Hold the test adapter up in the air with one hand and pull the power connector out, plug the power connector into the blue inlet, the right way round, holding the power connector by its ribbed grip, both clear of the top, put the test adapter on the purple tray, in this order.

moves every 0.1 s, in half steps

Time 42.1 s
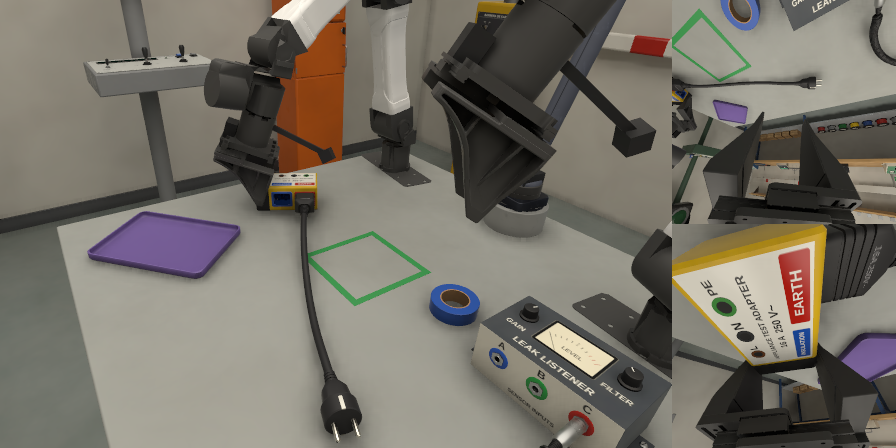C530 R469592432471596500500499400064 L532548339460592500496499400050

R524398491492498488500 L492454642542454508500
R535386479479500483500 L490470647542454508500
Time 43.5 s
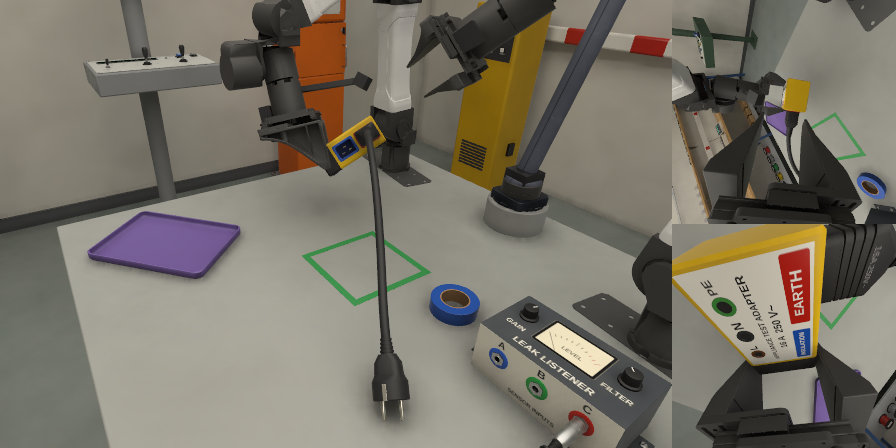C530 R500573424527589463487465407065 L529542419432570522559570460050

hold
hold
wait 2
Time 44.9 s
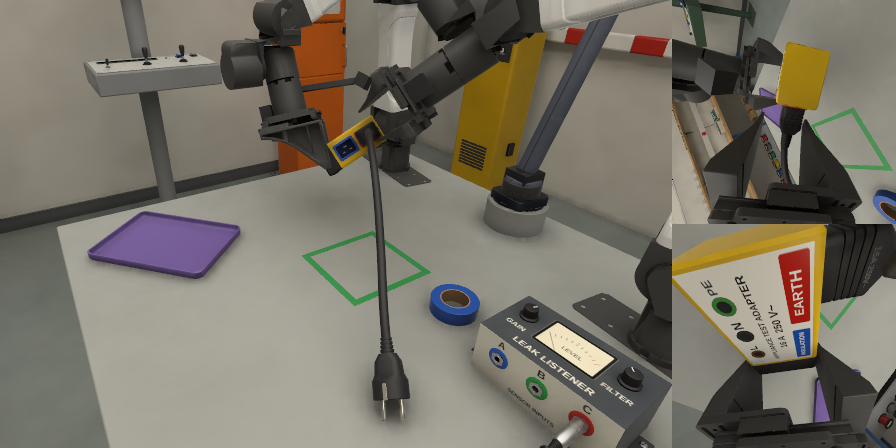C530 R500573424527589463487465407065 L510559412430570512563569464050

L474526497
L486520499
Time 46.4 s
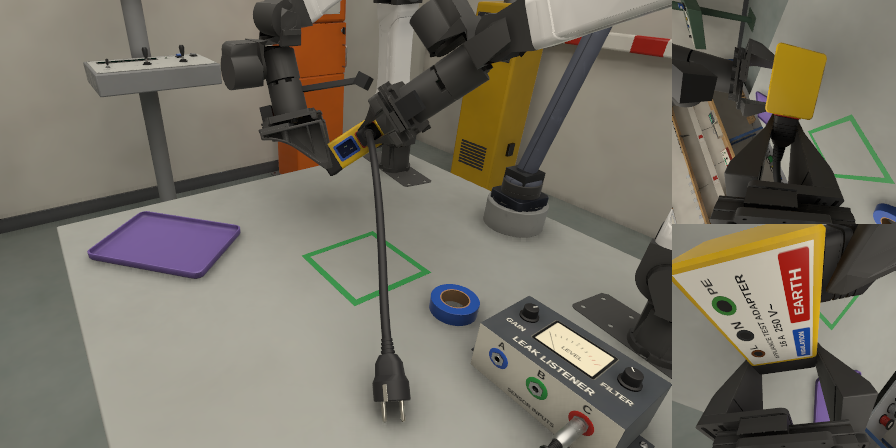C530 R500573424527589463487465407065 L510563413430570515563570465025

hold
R514474489488500491500 L508496492500498500500
R523488517498490494500 L490486454490486506500
R530504551512478496500 L472478413479472513500
R533516583522460501500 L469474383467464515500
R541524608530446503500 L464468351457456518500
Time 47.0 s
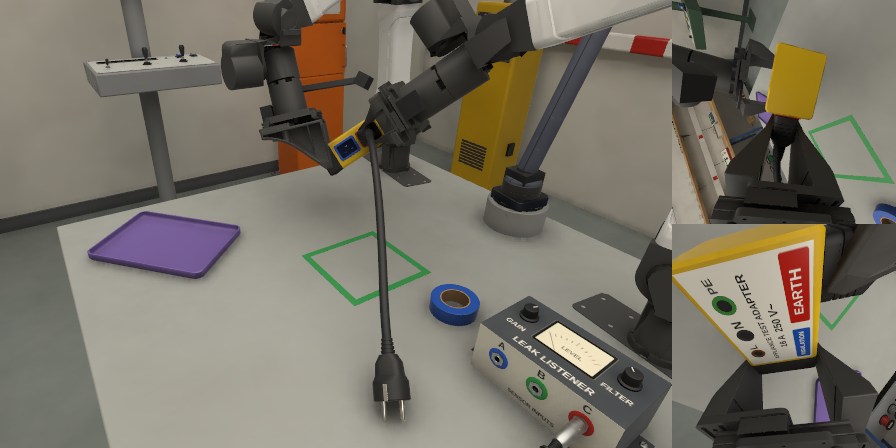C530 R500573425527589465489466407065 L509563412429569514562570465025

R551518612538462490500 L442446318457434528500
R557514612543478480500 L427428295458418538500
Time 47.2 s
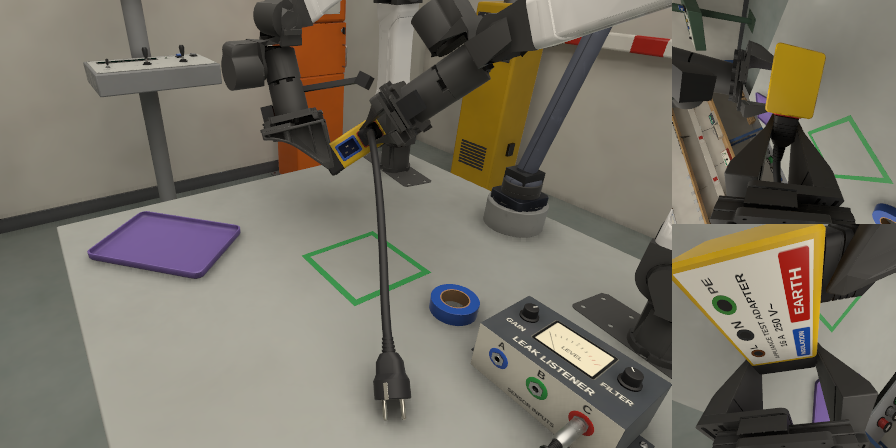C530 R500573426528590465490467406065 L509563412429569514562571466025

R549520614538458492500 L450450318455438526500
R541528618530432507500 L474476347452462512500
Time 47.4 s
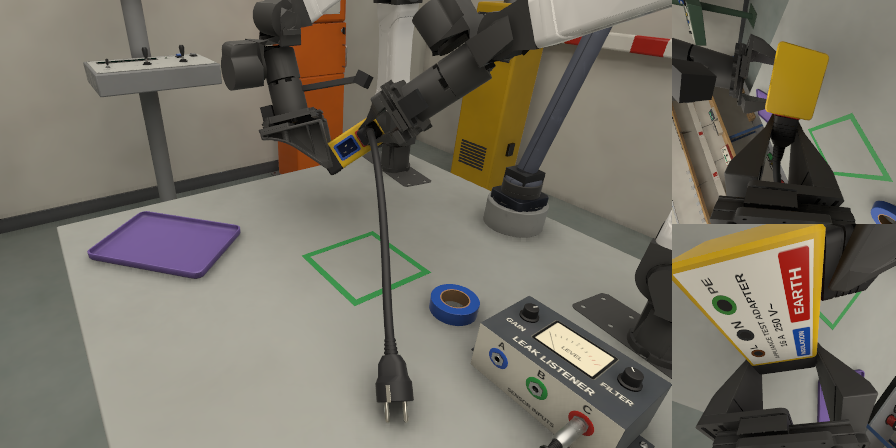C530 R500573425528589465485468406065 L508562411428568512562571467025

R549522616534448497500 L453456326455444522500
R555516612543476482500 L426432299459418536500
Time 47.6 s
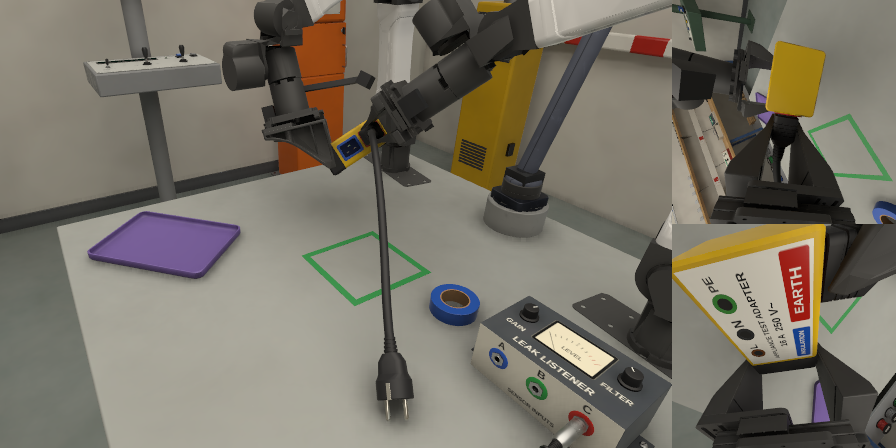C530 R501573425528589465491466406065 L509562412429569514561570465025

R545522614540460494500 L444454320457436526500
R539528616532434507500 L470476347452460512500
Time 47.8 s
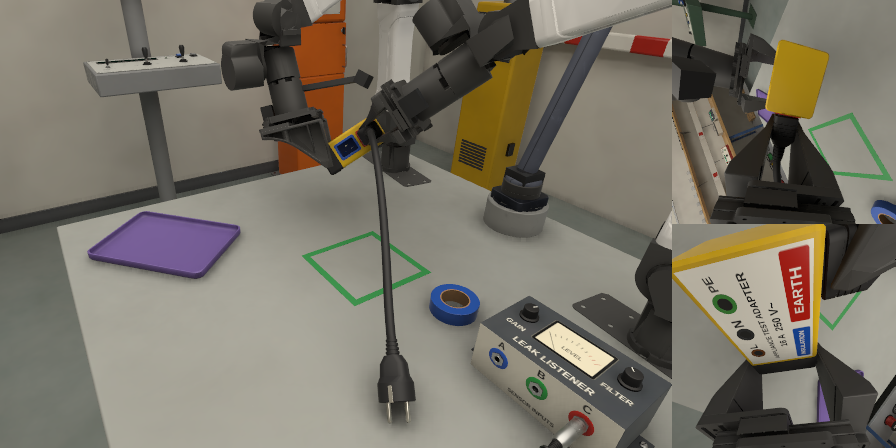C530 R500573425528589464486467407065 L508562411428568512562571467025

R549522614536450497500 L451456328457442522500
R553516612543476482500 L424432301460418538500
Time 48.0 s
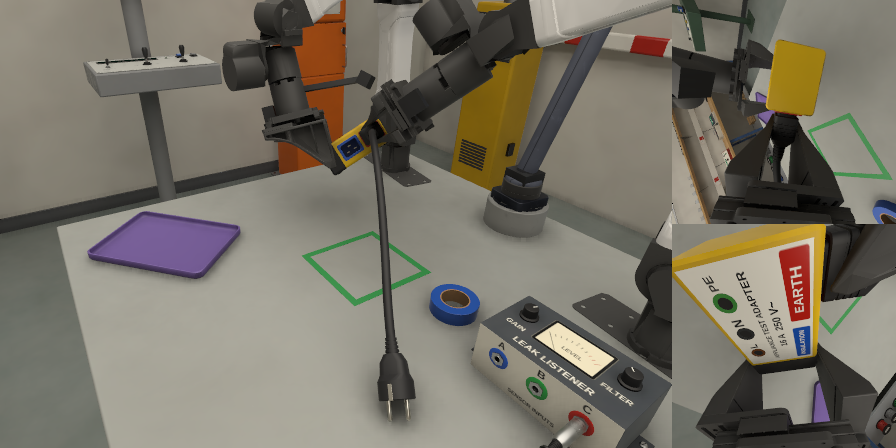C530 R501573425529589464491466407064 L510562412429569514562570465025

R543522614540460494500 L443454322457436526500
R537530617532434509500 L468480351454462512500
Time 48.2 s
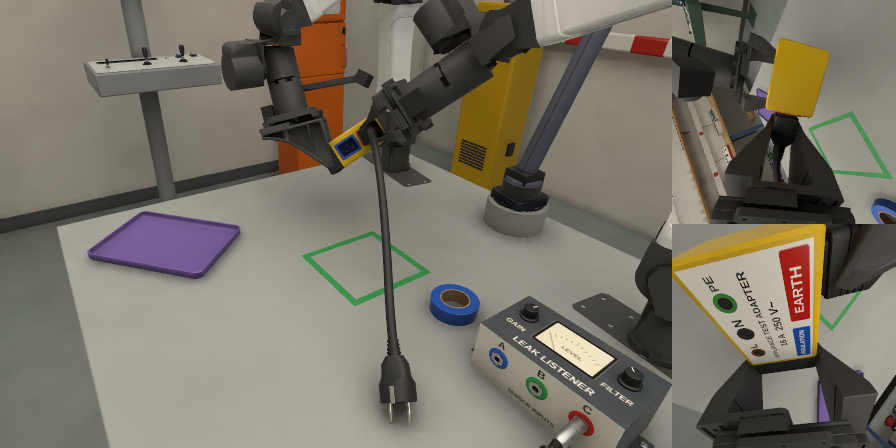C530 R501573425528589464486467407064 L509562411428568512562571466025

R545522608534452499500 L451462340459446522500
R546514600539480484500 L426440321465424533500
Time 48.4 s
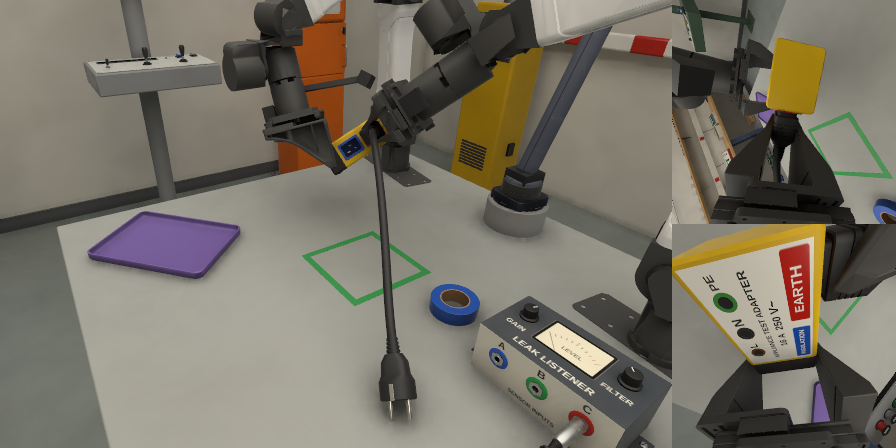C530 R501573425529589465491466407064 L510562412429569514561570464025

R538520600536466495500 L445460340461442524500
R534526603528442509500 L473486369458466510500
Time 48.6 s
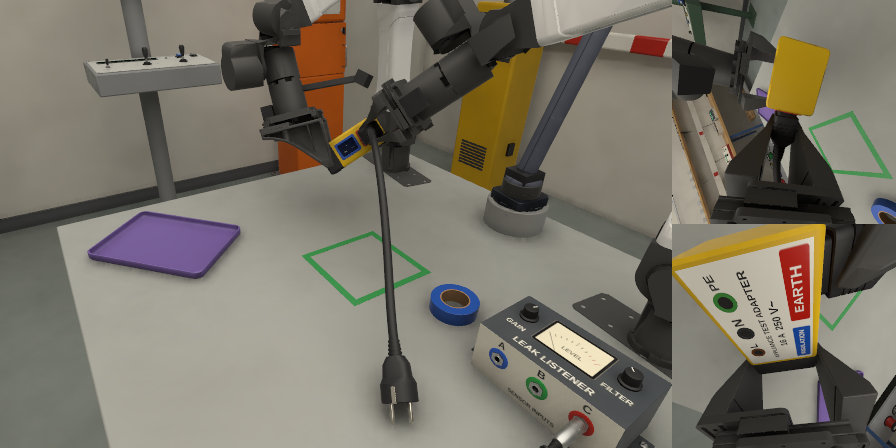C530 R501573426529589464486467407064 L509562411428568512562571466025

R540520592530458499500 L454468358465452519500
R544512584533486485500 L429446341469432531500
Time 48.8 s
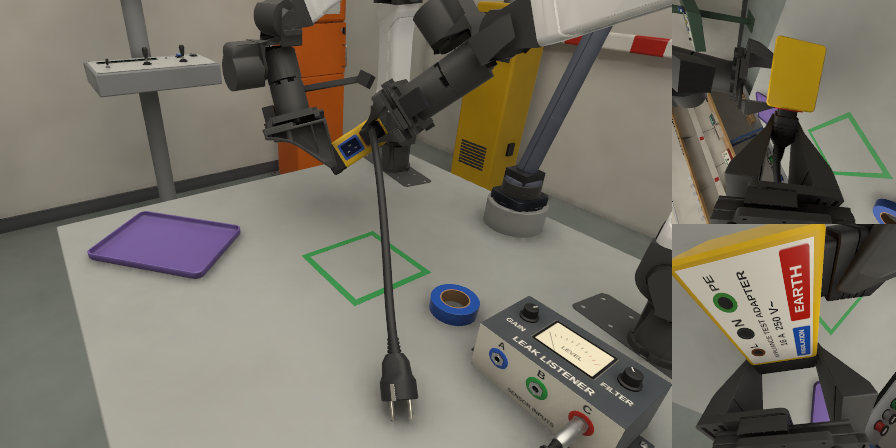C530 R501573426529589464492465407064 L510562412429569514562570464025

R536516587532474495500 L450466360467448521500
R534524589524446509500 L479490389462474508500
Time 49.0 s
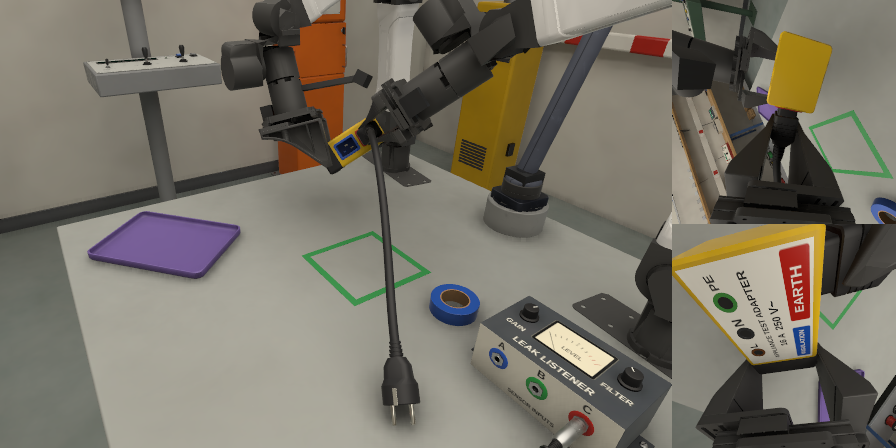C530 R500573426528589464486467407064 L509561410428568511562571467025

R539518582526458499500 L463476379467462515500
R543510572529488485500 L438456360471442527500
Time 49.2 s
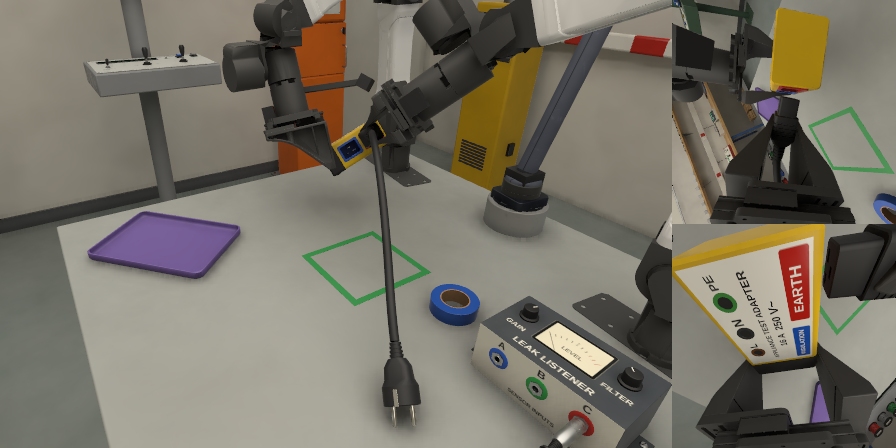C530 R501575430528591470500469405064 L508562406428569506563569464025

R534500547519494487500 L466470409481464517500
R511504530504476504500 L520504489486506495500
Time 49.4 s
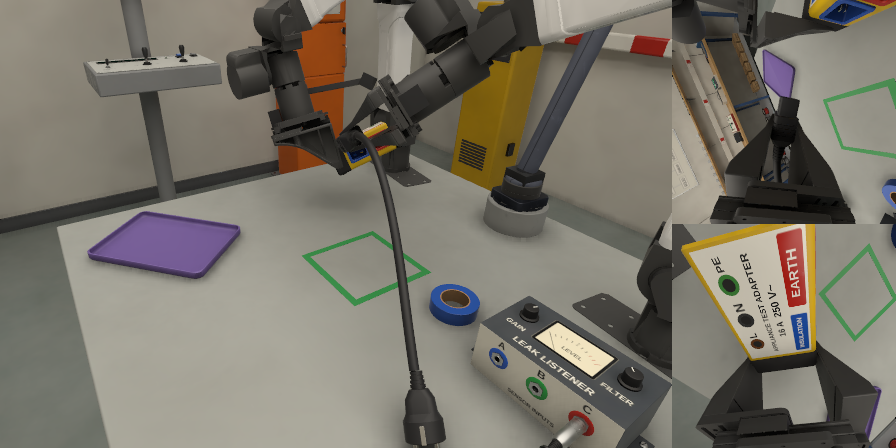C530 R504575433532591476497475403064 L503560396424564491564571470025

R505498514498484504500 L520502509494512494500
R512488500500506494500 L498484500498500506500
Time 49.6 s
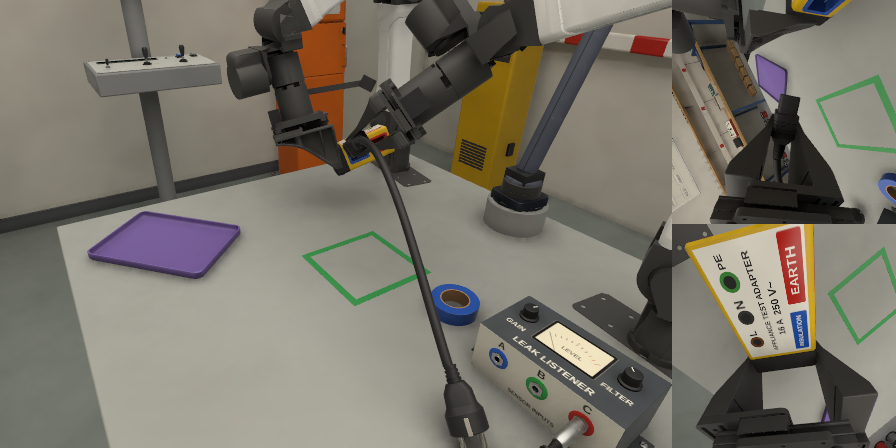C530 R503576435531593478505475403064 L505562398426567494565568466025

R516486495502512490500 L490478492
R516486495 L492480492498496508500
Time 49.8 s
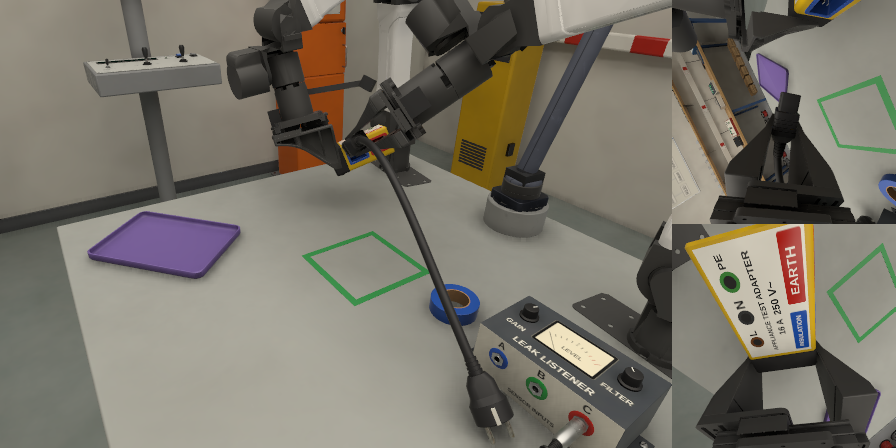C530 R503576435531592478502476403064 L505561398426566493565569467025

hold
hold
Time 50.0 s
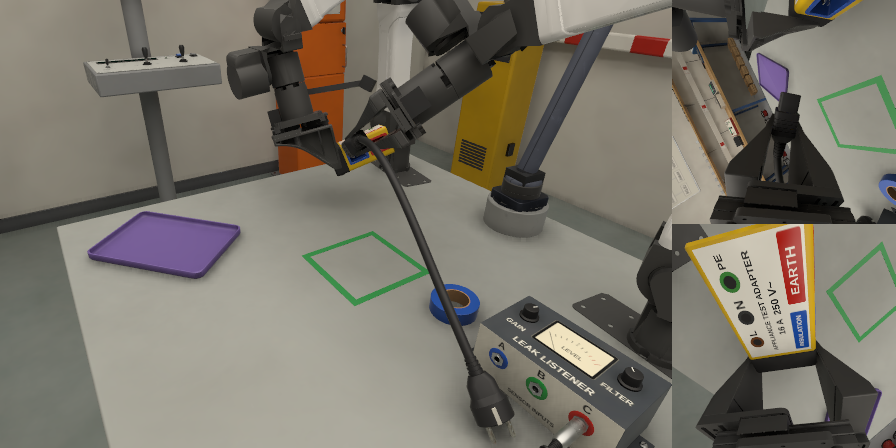C530 R504576434531592478501476403064 L505561397426566492565569467025

R512482490494506492500 L492484498504504510500
R509478480490510492500 L490484498513510513500
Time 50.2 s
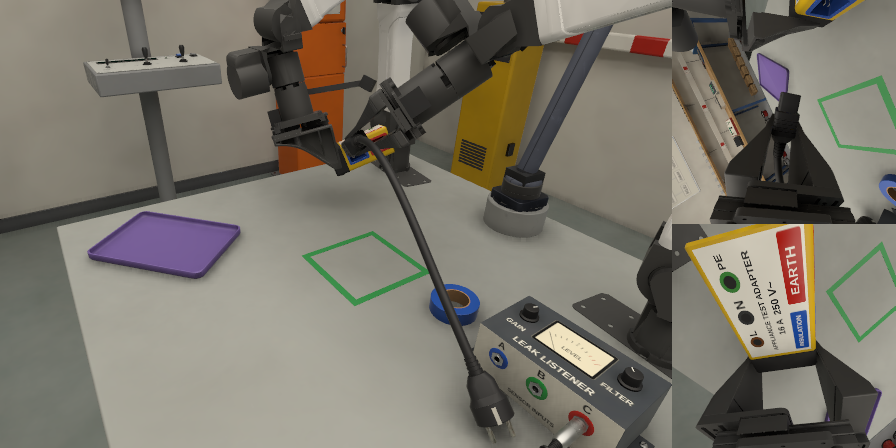C530 R503576434531592477501476403064 L504561398425566493564570467025

R505472468486512491500 L490488500519520517500
R500468458482516493500 L488490499523524519500
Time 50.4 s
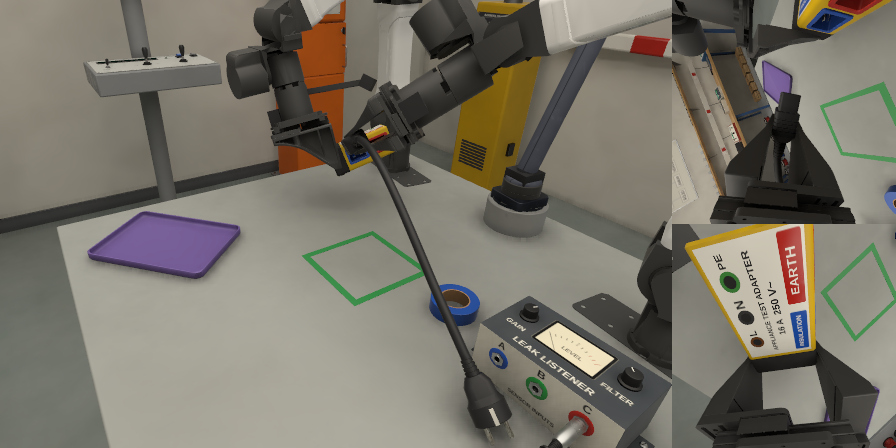C530 R503575432532591474497473404064 L504562398423564502560574469025

R496466452480516493500 L488492499525528519500
R494466452480516495500 L490492500525528519500
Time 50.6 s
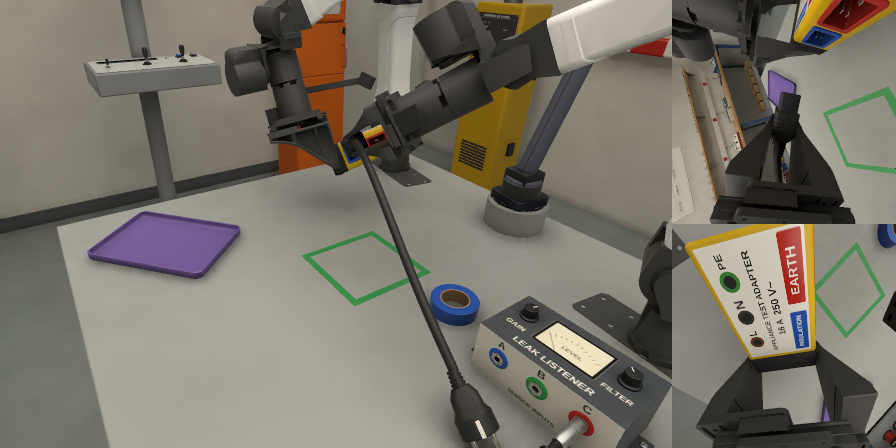C530 R503574429531590469493469405064 L503563399422560514555578471025

R494464456480514495500 L492492506523524515500
R498468462482512495500 L493492512517518513500
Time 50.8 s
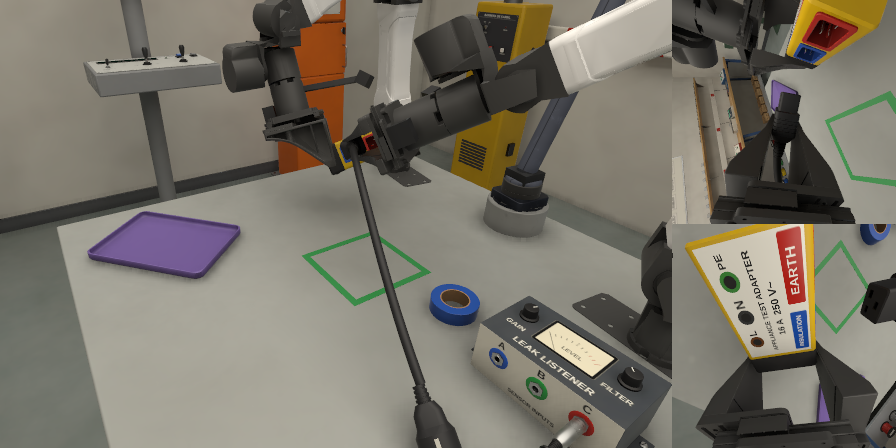C530 R502573426530588464489465407064 L503564399422557525551582473025

R501472472 L493488512510512512500
R503474478488506497500 L492490508504508510500
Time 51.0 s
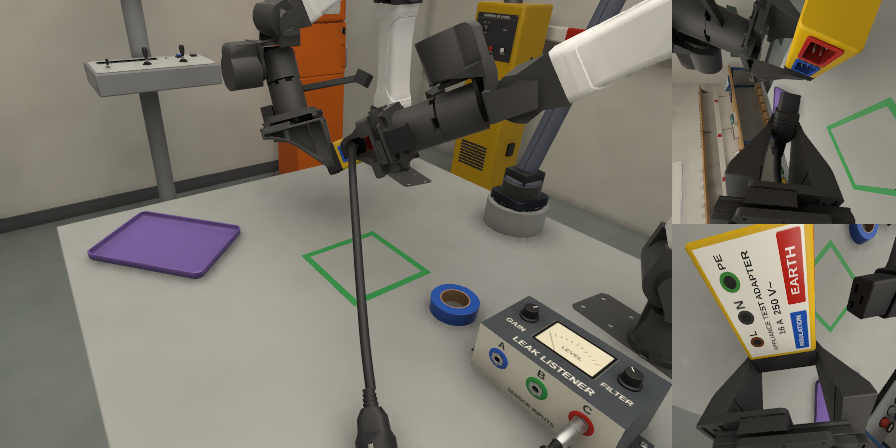C530 R501572424530587461487463408064 L503563400422555529549583475025

R505476484
hold
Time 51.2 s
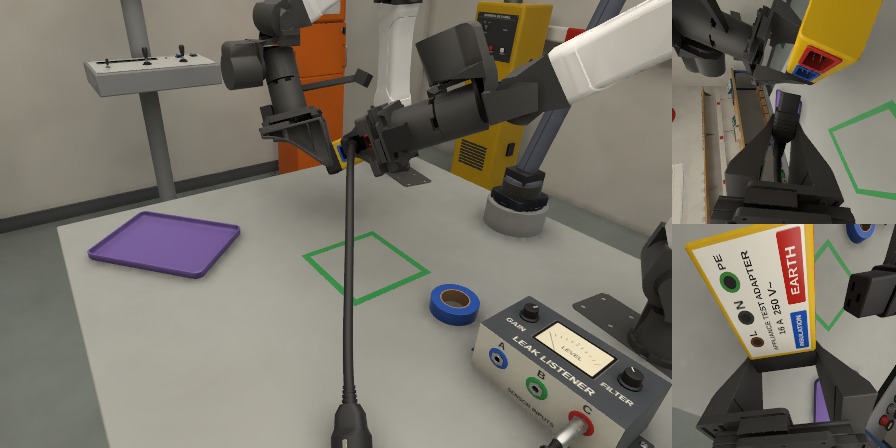C530 R501572424529587460486462408064 L503563401422553532547585475025

hold
hold
hold
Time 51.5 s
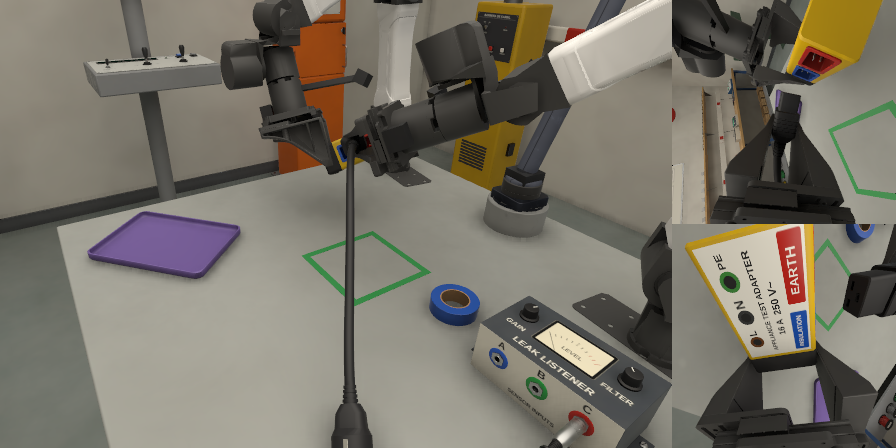C530 R501572424529587460486462408064 L503563401422553532547585475025

L493498514500504502500
L491498528502506498500
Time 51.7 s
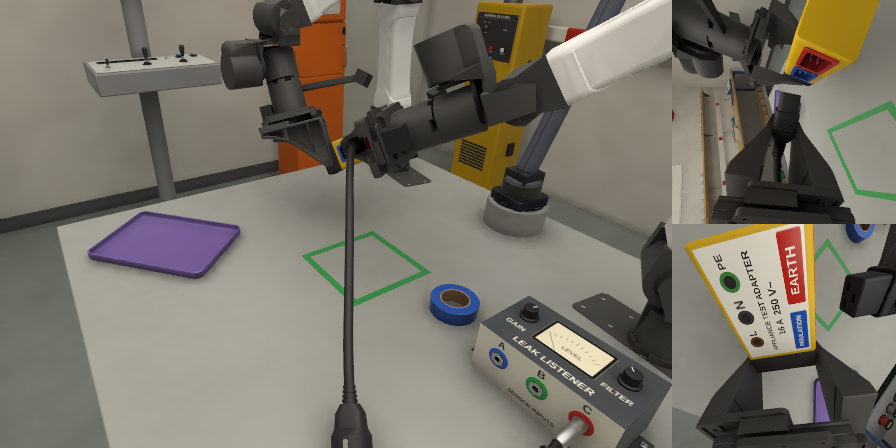C530 R501572424529587460486462408064 L503564402423555533548584475025

L485498535502506498500
L484492537502504500500
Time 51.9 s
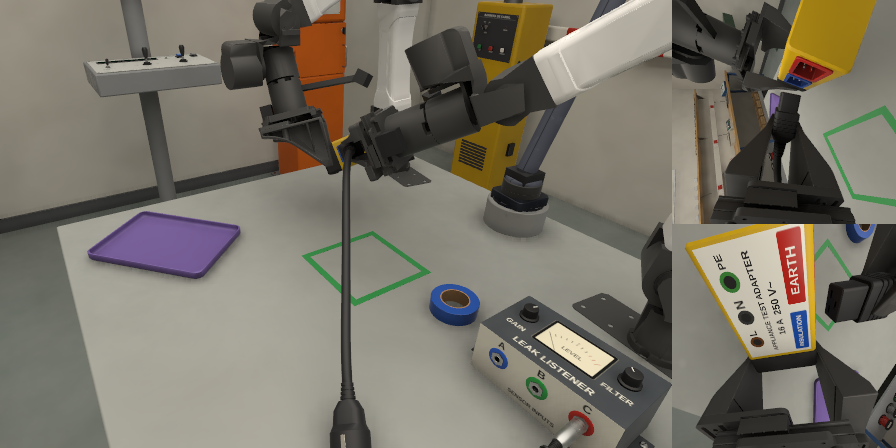C530 R501572424529587460486462408064 L503566404425557533551582474025

L483484533502502506500
L483480525502500510500
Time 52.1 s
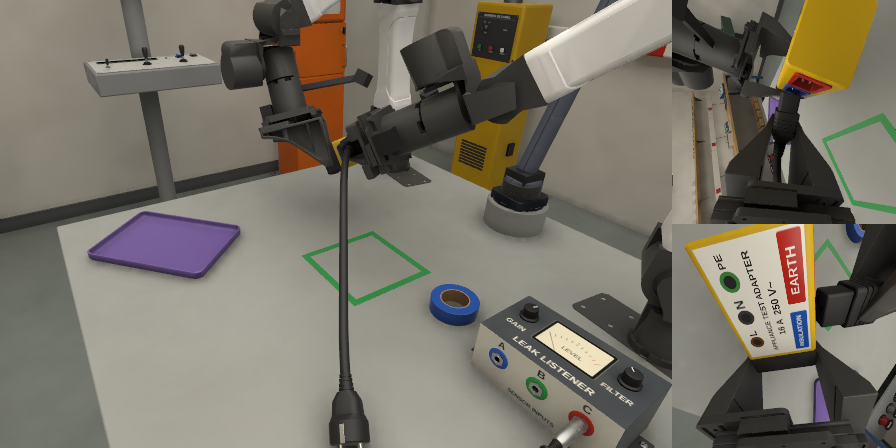C530 R501572424529587460486462408064 L502566407426557534551582473025

R505474482490502496500 L491492520502502506500
R505472478486504497500 L499510518500504502500
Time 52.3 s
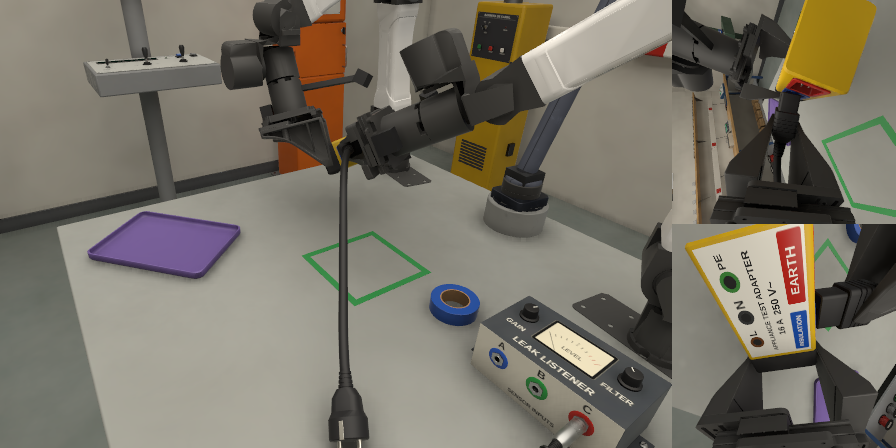C530 R501572424529587460486462408064 L502567407426558534551582473025

R503468474 L500528512500506502500
R503466472484504495500 L502544508500510500500
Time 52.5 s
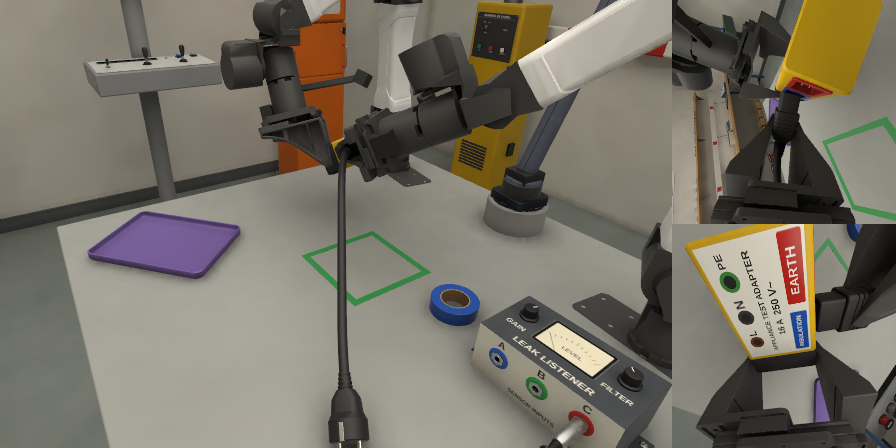C530 R500572424529587460486462408064 L501568407425557534550582474025

R503464468482506495500 L509534516490510500500
R502462464478506495500 L517512525476510501500
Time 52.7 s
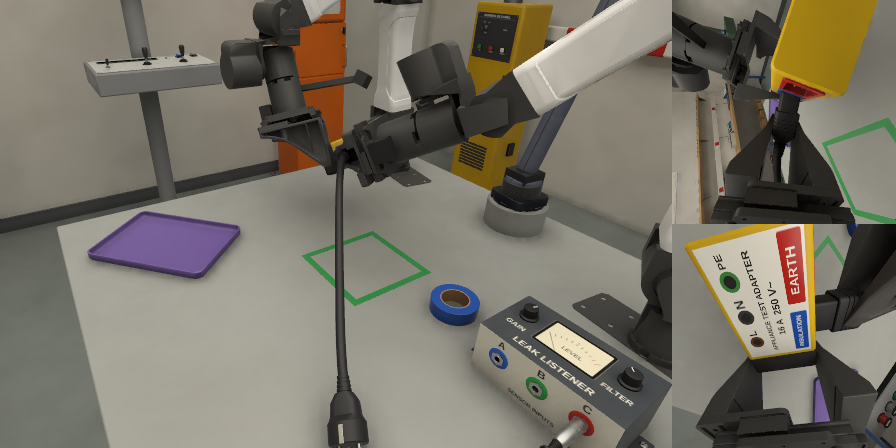C530 R500572423528587460486462408064 L501569408424556533548583471025

R504458462478506493500 L523502531468510501500
R506456460476506491500 L530498539470512499500
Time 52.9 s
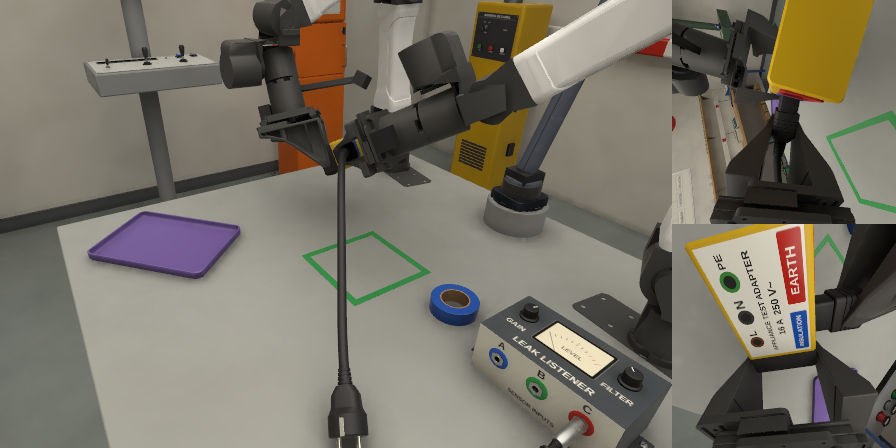C530 R500572423527587459487462409064 L501569408422558526547580463025

R504452456474508491500 L534498547484514495500
R504450452472508491500 L538498554498516490500
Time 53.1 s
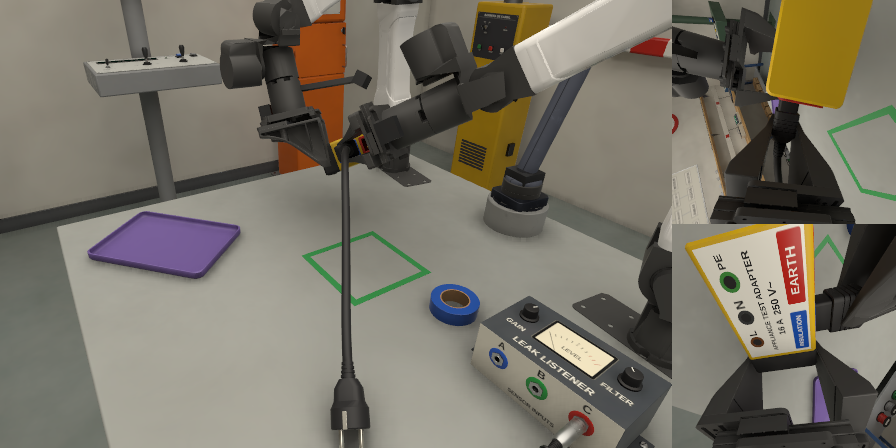C530 R500572423528587459486462409064 L502568408422559521548578459025

R502450452 L536500557
R500450450
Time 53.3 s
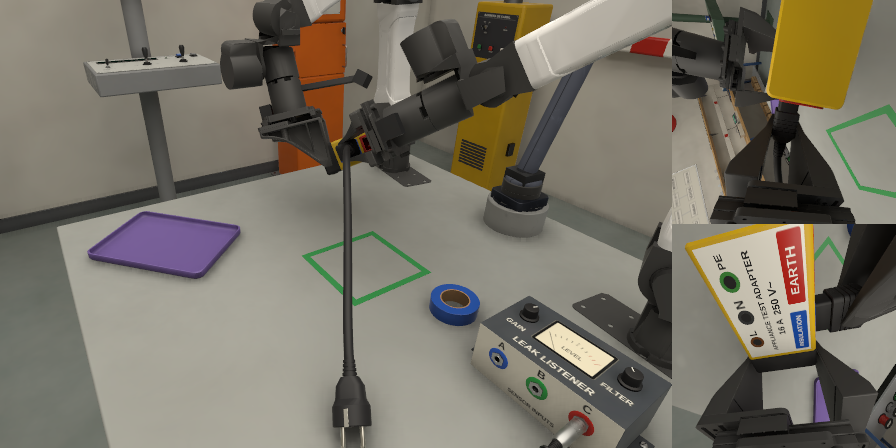C530 R500572424529587460486462408064 L502568408422560520549577459025

L532502555508522492500
hold
hold
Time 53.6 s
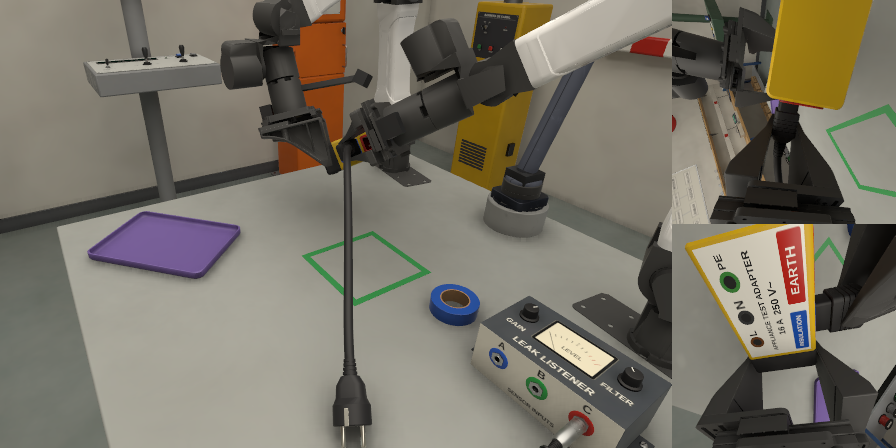C530 R500572424529587460486462408064 L502568408423560520549577459025

R491424418454514492500 L570528583511538480500
R484396393437518489500 L611554611513554465500
R479368369421518489500 L664580635512574447500
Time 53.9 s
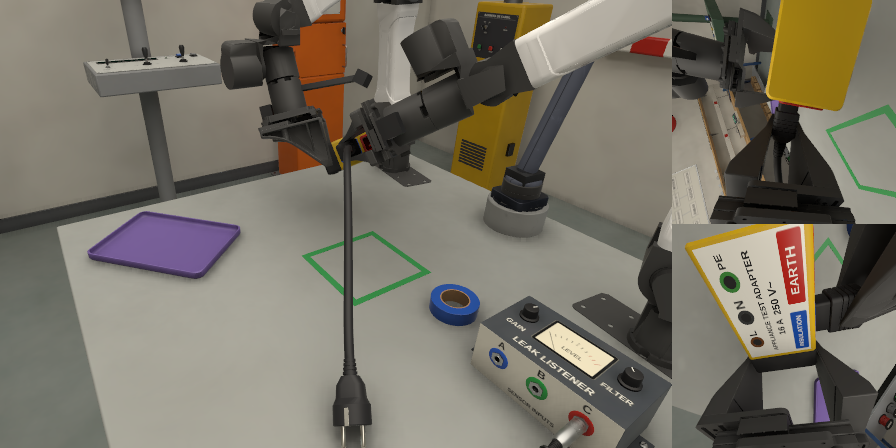C530 R501571423529586459486461409064 L503568409423561520549576458025

R474344353407518488500 L705600656513590433500
R470320347401526478500 L697598660519584435500
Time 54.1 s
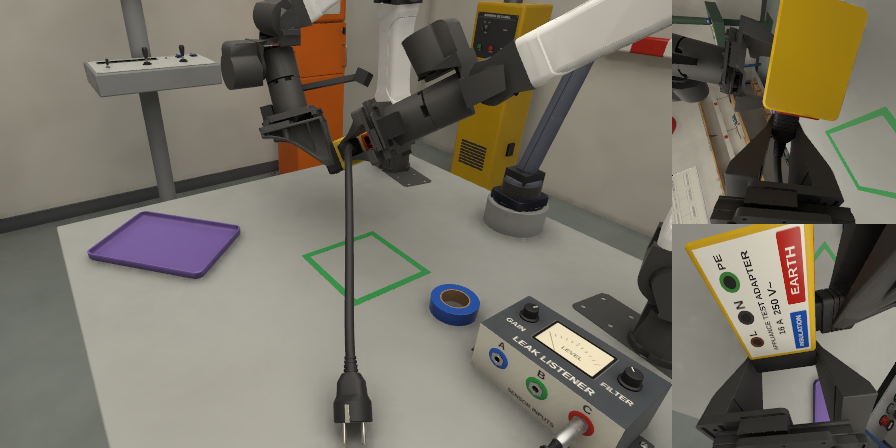C530 R501571422530585458485460409064 L504568409424561521549576457025

R467300341395532468500 L687592666525576437500
R467312343395522480500 L719610669519590429500
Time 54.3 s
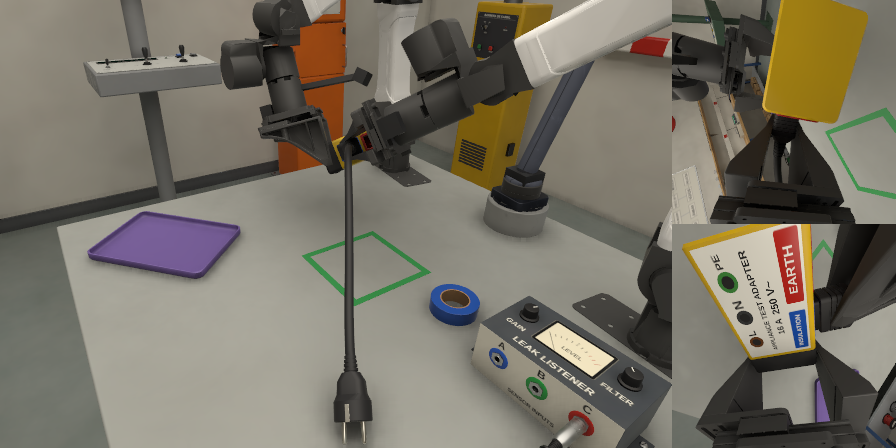C530 R501570422530585457483461410065 L504568410424561521549576457025

R470326345396510496500 L751624674515608419500
R471312341393518484500 L723608671519594427500
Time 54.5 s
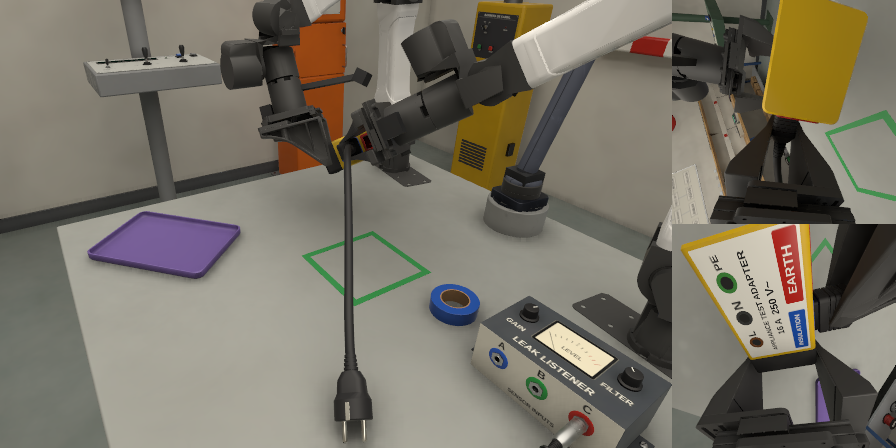C530 R501571423530586458485461409064 L505570411424562521549575456025

R471296333393532466500 L693590664527578435500
R471308335393524476500 L721604661521590427500
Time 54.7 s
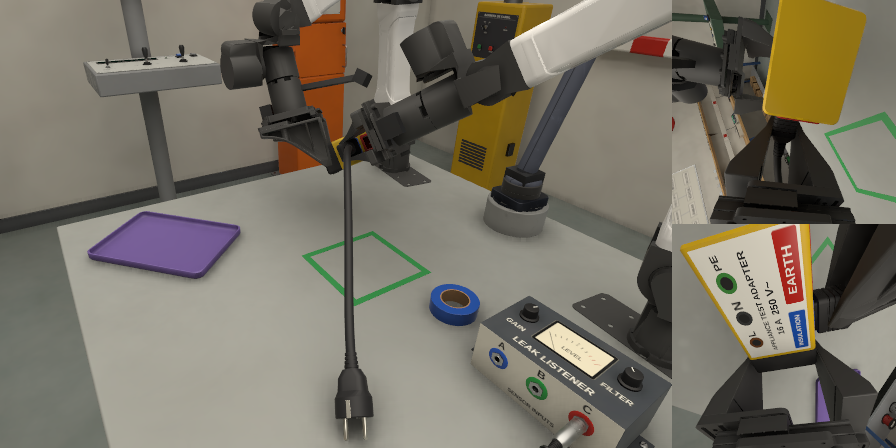C530 R501571423530586458484462409064 L504569411424562520550575457025

R471322337394510494500 L751618664515608419500
R471310335391518485500 L723604663521596427500
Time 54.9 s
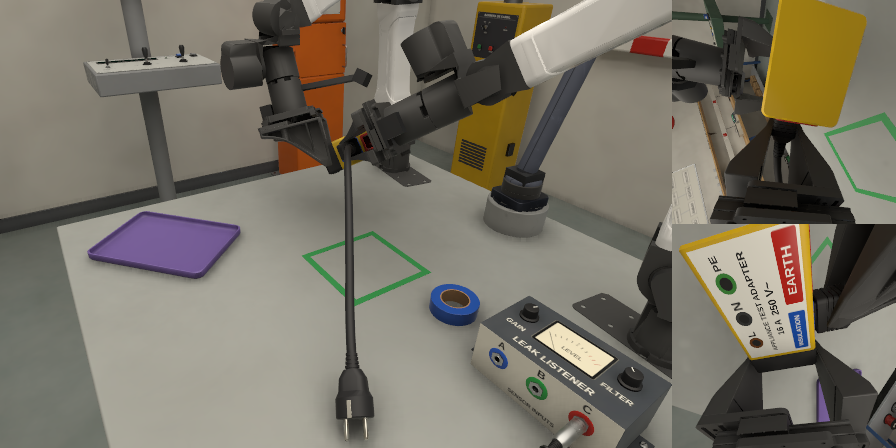C530 R501571423530586459485462409064 L505570411424562520550575456025

R469296331391532467500 L691588656527580435500
R467308333391526477500 L719600657523592429500
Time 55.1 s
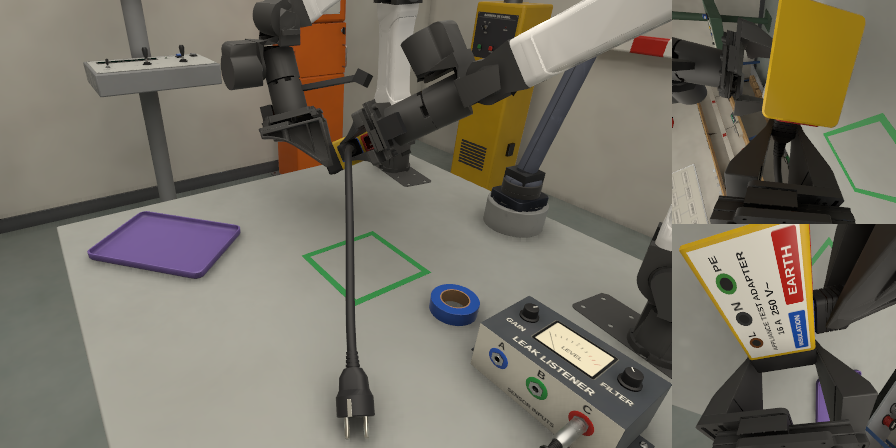C530 R501571423530586459482463409064 L504569411424562518551575458025

R469322337392512495500 L751616662517610419500
R471310335389518485500 L723604661521598427500
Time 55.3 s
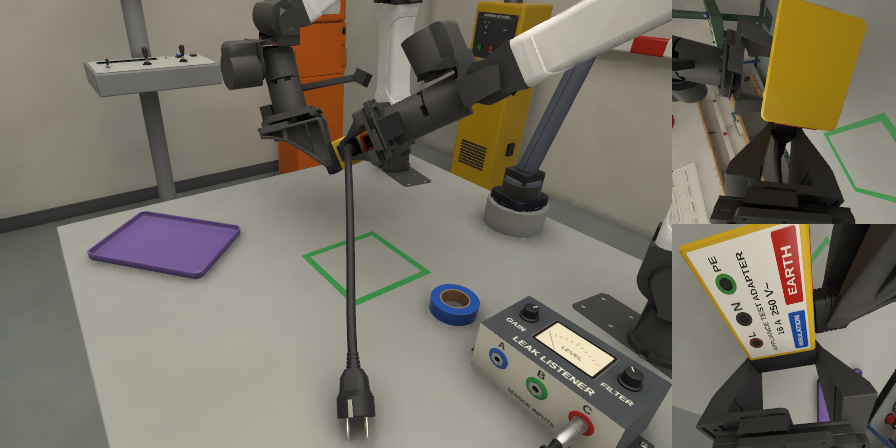C530 R501571423530586459484462409064 L505570411424562519550575456025

R469296333391530469500 L691588658529582435500
R467308335391524479500 L719600659525594427500
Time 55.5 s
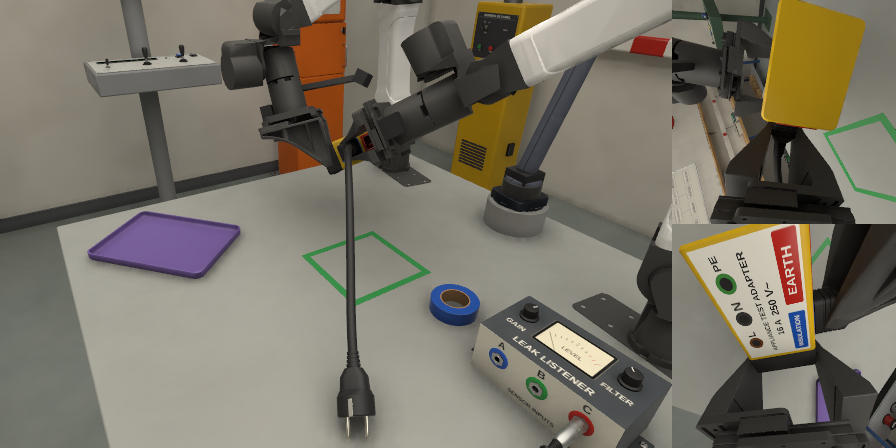C530 R501571423530586459484462409064 L504569411424562518550575457025

R467322337392512493500 L751616662519610419500
R467308333389518483500 L727606661523600425500
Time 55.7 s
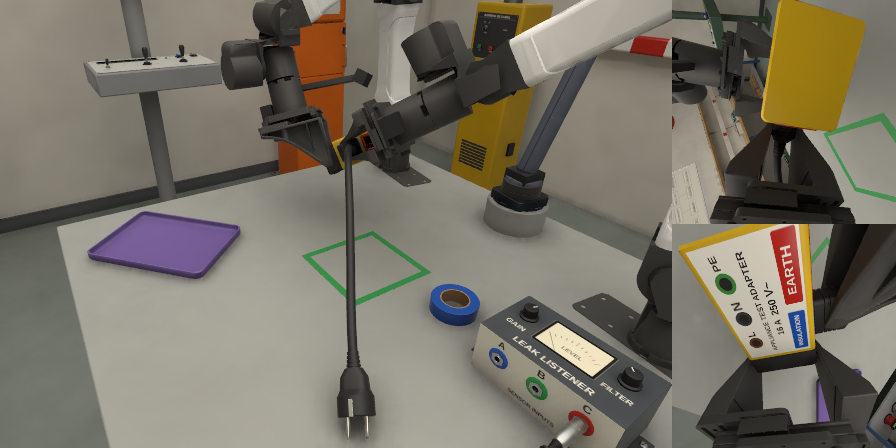C530 R501571423530586459484462409064 L505570411424562519550575456025

R469292331387528469500 L703594660529586431500
R469296329387524477500 L725604661525596425500
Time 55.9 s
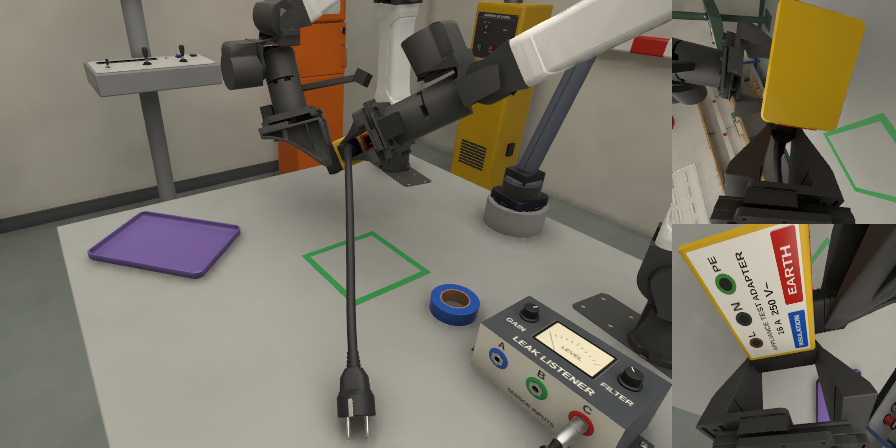C530 R501571423530586459483462409065 L504569411424562518550575457025

R467306331387518485500 L751618662521608417500
R469304331387520483500 L741612660521604421500
R469310339393522478500 L711600653523590431500
R475356369415520486500 L649574628520570451500
R480410409444512494500 L582542591517546473500
R499458468476502497500 L511494534510514500500
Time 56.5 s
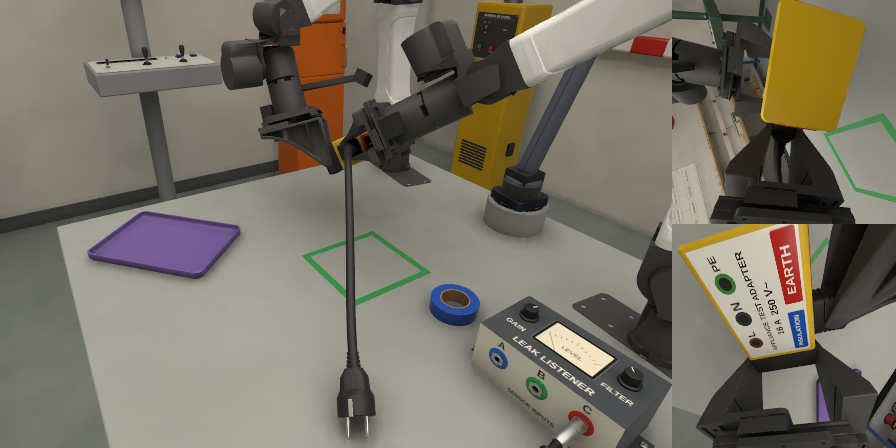C530 R501571423530587460483463409064 L504569411423561518550576458025

R515492517502490498500 L457452484507488520500
R512490507500492498500 L463458488505492516500
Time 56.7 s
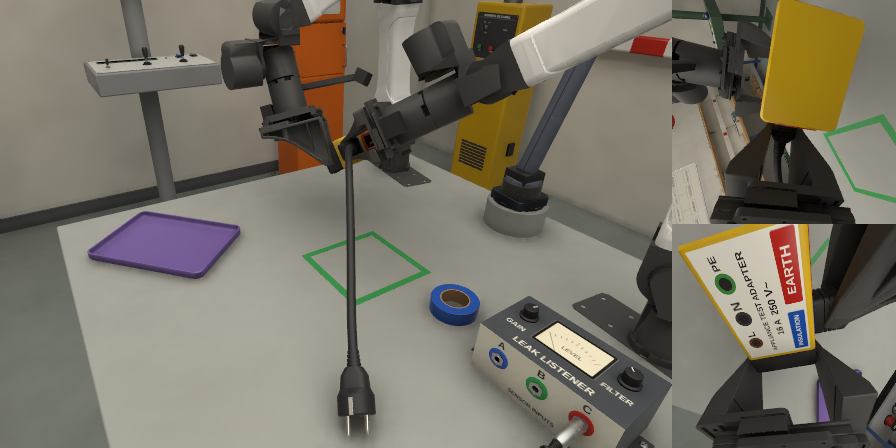C530 R501572424530587461484464408064 L502568411422560517550577460025

R507482486490498498500 L484474505506504508500
R505478482488498499500 L493476512506508506500
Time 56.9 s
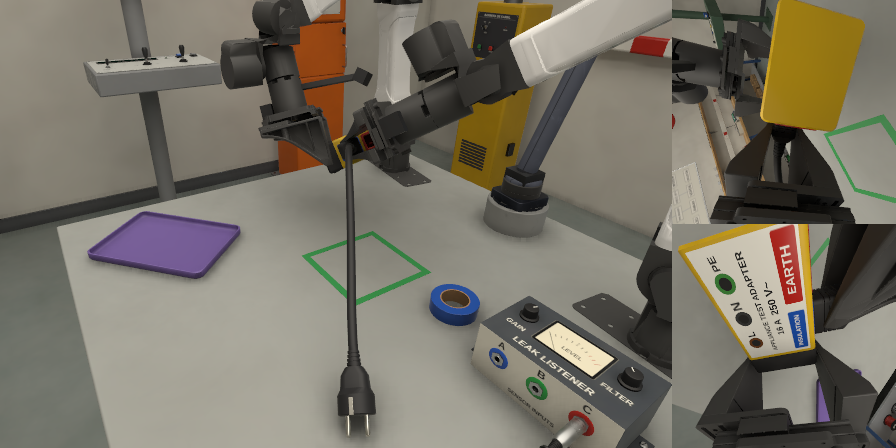C530 R501572424529587461485464408064 L502568411421560516550577460025

R507478484488498499500 L491476512
L491476512
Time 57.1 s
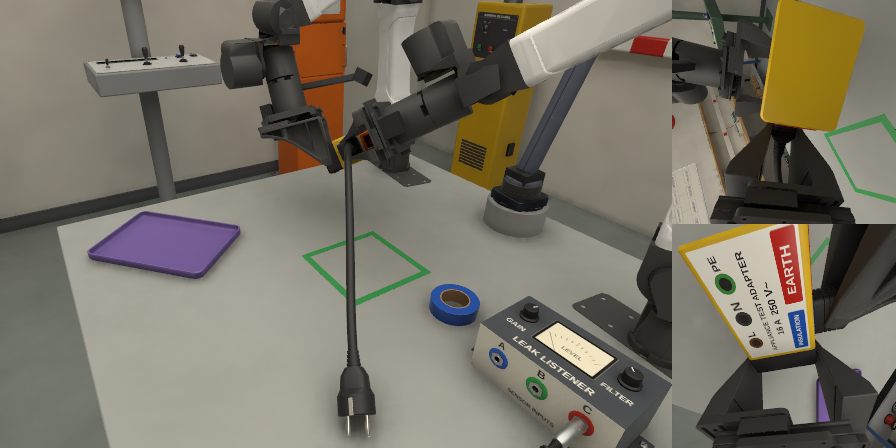C530 R501572424529587461484464408064 L502568411422560517550577460025

hold
L493476512506506508535
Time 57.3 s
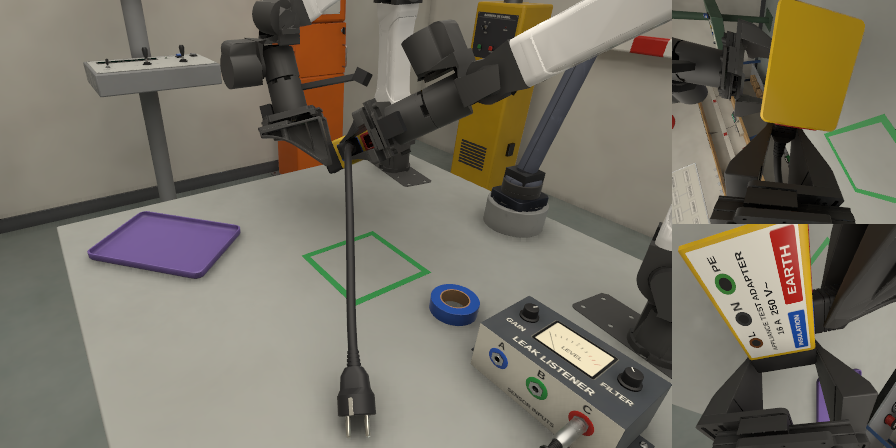C530 R501572424529587461484464408064 L502568411422560517550577460025

L497474512
L506468512
